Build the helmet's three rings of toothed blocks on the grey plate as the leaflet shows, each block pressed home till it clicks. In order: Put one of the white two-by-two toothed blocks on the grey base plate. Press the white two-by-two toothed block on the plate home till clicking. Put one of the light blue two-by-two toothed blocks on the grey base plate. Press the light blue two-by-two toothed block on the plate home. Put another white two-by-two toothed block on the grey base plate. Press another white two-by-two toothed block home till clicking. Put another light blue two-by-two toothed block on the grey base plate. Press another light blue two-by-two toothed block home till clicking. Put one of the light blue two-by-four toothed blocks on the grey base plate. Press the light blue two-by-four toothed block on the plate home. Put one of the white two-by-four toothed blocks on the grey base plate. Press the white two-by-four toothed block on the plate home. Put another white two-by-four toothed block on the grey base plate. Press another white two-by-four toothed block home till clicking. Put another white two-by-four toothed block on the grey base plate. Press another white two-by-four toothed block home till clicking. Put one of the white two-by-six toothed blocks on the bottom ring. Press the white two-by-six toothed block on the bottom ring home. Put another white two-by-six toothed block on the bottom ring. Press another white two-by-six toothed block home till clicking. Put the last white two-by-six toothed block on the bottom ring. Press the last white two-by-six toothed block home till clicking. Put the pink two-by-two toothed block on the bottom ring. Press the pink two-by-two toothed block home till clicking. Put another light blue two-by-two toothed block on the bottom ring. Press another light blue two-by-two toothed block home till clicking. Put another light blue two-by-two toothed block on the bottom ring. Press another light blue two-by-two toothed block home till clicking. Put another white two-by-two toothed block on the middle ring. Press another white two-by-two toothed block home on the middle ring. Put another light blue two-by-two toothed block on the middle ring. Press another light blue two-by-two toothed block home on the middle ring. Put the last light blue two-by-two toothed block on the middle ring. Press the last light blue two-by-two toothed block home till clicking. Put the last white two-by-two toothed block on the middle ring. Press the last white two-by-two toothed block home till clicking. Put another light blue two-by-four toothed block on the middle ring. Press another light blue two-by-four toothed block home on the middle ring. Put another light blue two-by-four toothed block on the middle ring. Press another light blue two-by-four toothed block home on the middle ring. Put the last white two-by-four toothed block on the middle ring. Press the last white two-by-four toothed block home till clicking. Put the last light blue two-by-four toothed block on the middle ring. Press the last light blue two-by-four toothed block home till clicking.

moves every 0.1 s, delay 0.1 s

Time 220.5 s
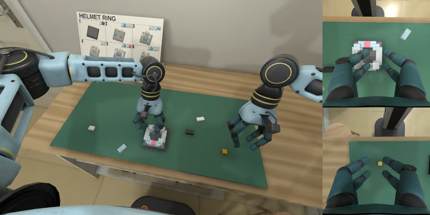C553 R562606296492593463402500519027t519478631i519521631m481522631r481478631e617552259 L488621316492593463402499519027t519522631i519479631m481478631r481522631e421554312 E510553

L486493502
L484497503
L486501503
L491504501
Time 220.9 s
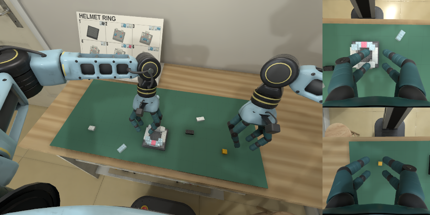C553 R562607296492593463402499519027t519478631i519521631m481522631r481478631e617552259 L485618317492593463402500519026t519522631i519479631m481478631r481522631e418553311 E510553

L495506500
L498509499
L500513498
L500514497
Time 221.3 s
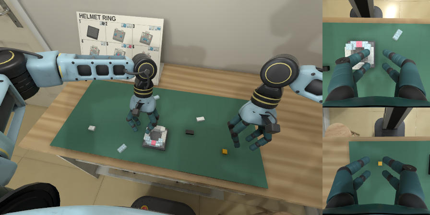C553 R562606296492593463402500519027t519478631i519521631m481522631r481478631e617552259 L483620317492593463402500519026t519522631i519479631m481479631r481522631e417553311 E510553

L499513498500500500500
hold
Lm500495504
Lm500494505
